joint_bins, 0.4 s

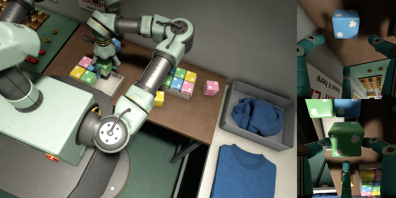R joints 103 15 -100 117 -110 94 -74, 382 -9 148, 0 0 -100, 82 -57 0, 60, tips 0 -39 147, 33 20 147, -32 18 146. L joints 105 9 -116 76 -107 95 -137, 576 73 127, 7 18 -98, -98 -15 -9, 92, tips 0 54 147, 47 -27 147, -47 -27 147. Torso joints 394. Base. Camera -80 -315 907, 44 8 -90, 36 -93 9

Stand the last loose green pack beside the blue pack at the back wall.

124 127 126 128 124 126 133 104 128 128 128 128 128 128 128 128 128 128 128 128 128 128 128 128 166 128 128 128 128 128 128 128 128 128 128 128 128 128
